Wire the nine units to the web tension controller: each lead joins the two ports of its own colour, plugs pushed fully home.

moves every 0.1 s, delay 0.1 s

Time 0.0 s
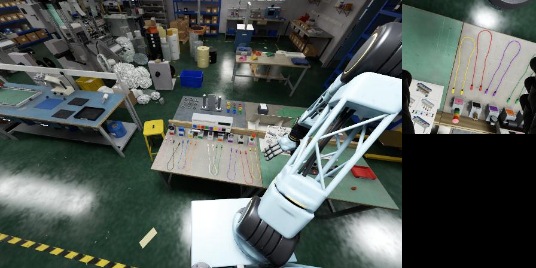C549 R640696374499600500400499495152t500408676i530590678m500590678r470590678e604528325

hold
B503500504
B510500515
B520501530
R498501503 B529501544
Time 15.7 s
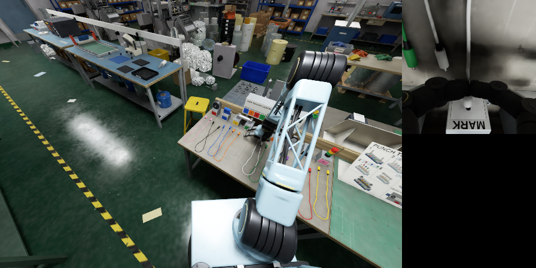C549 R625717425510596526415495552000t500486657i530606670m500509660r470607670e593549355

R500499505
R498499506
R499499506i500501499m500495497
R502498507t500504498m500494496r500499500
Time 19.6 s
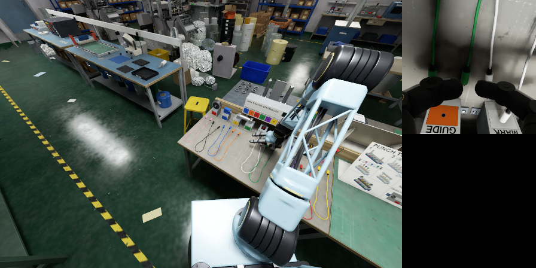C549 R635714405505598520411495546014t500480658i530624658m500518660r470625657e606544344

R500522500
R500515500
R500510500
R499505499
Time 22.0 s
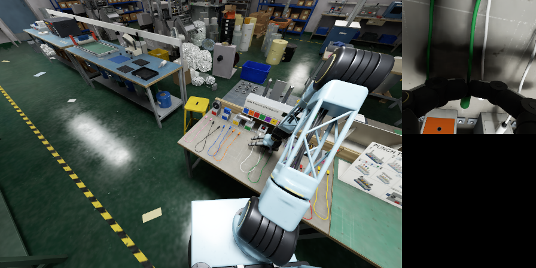C549 R629713401506597522411495546000t500486658i530613666m500509660r470611668e604540341

R462469506501502500500i500492505r500494504
R457480517501502499500i500494504r500495503
R455490526500502499500r500498501
R454496529500502500500i500499501r500500499e451500520
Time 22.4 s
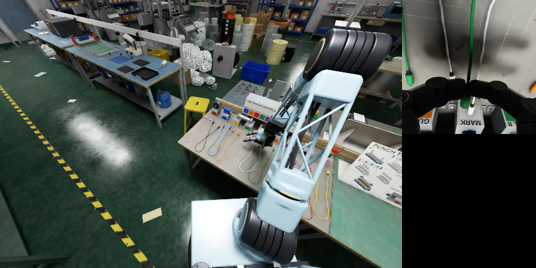C549 R612704406507597523413495549000t500486658i530606671m500509660r470604672e585533342

R456499531501502500500i500501499r500503498
R458502532501502499500i500503498r500504498
R465509535501501499500i500504497r500504498
R476516539501501499500r500503498
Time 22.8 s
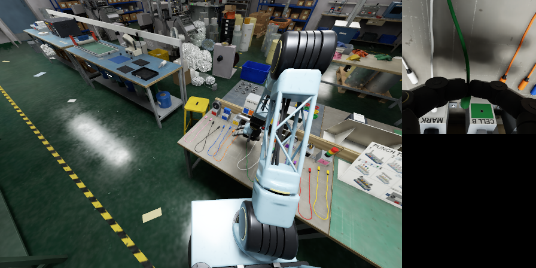C549 R594705420508597524414495551000t500486658i530608670m500509660r470608669e567537351

R495523537
R510527533
R517522525i500499500r500499500
R516514519
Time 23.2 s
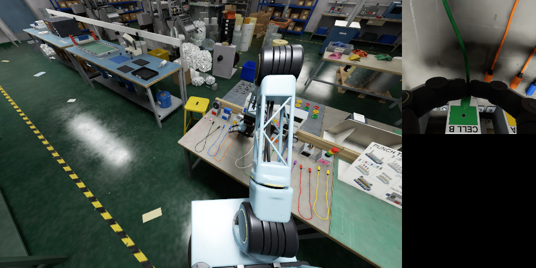C549 R595715434509597523415495552000t500486658i530609668m500509660r470609668e566549362

R510505512i500501500r500500501
Ri500501500r500501500
R501500500501500500500i500498501r500498501
Ri500495503r500498501
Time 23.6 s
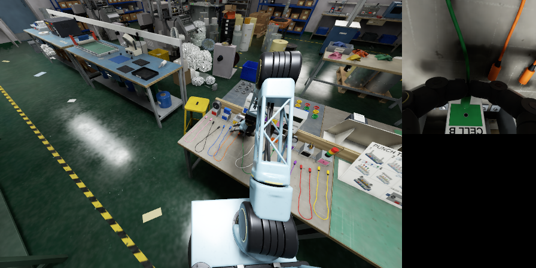C549 R598716437509597524415495552000t500486658i530610668m500509660r470609669e568551364

Rr500496502
R500500500i500497502r500496502
R501500505i500499501r500497502
R503500510499500501500r500500501
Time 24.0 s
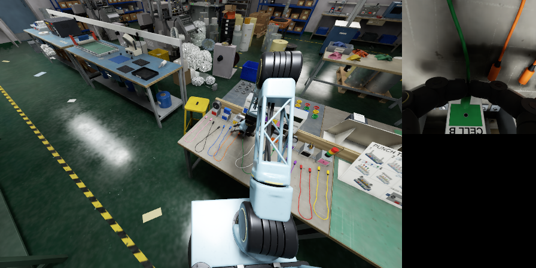C549 R598716437509596525415495552000t500486658i530605671m500509660r470605671e568551363

R504500511i500501499r500502499
R505499509i500501499
R504499506i500502499r500501499
R503500505
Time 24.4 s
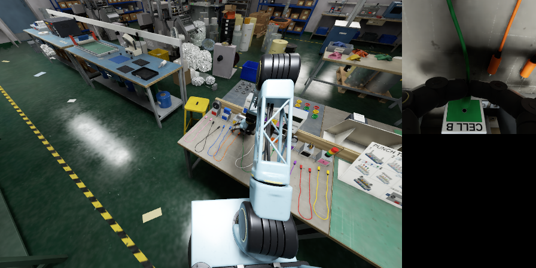C549 R600716442508597524415495552000t500486658i530605671m500509660r470606671e569553365

R503500504
R503500504
R503499505
R503499506
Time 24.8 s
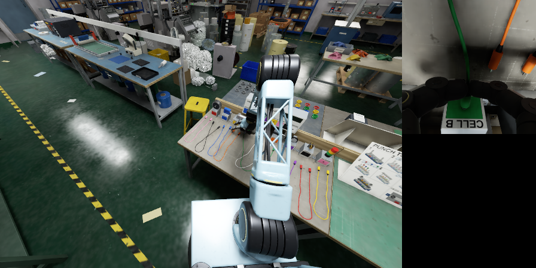C549 R601716444508597524415495552000t500486658i530607670m500509660r470606670e570554366

R504498507m500494497
R505498507i500499500m500493496
R506499508t500504498r500499500
R506499508m500492496
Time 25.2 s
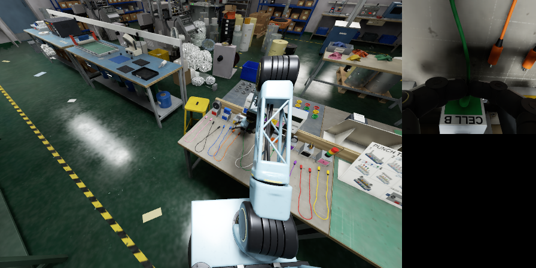C549 R602716445508597524415495552000t500486658i530606670m500509660r470606670e570555366

Rt500505497m500491495
Rt500506496
Rt500507496m500490495
Ri500499501r500500501
Rm500490494
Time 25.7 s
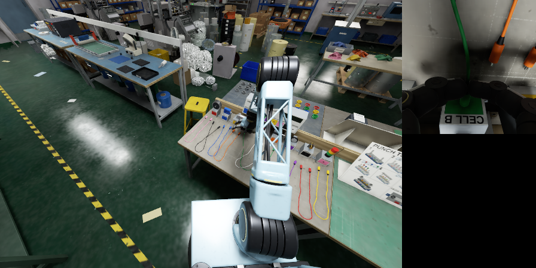C549 R602716446508597523415495552000t500485658i530606670m500508660r470605671e570555367

R503498504t500504497i500504498m500494496r500504498
R502498502t500499499i500513491m500503499r500512491
R501499501t500495499i500516489m500509500r500515489
R500499500t500495500i500515489m500510501r500515488
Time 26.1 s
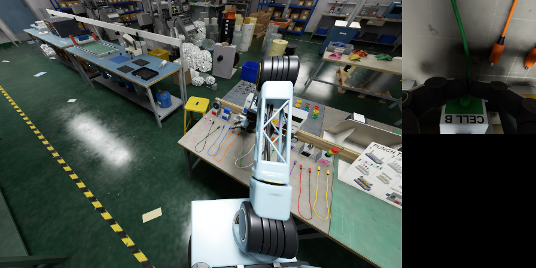C549 R602716446508597524415495552001t500485658i530613666m500509659r470613666e570555366

Rt500495500
R501498499t500496501m500503501r500505496
R499493496t500498500
R496486490t500500501
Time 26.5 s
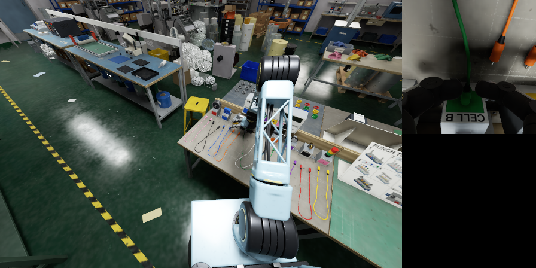C549 R602715445508597524415494552015t500480658i530624657m500518660r470625656e570554365

R492482479t500501500
R490481468499501500500e491475480
R494482459e494472477
R501483456499501501500e503473475
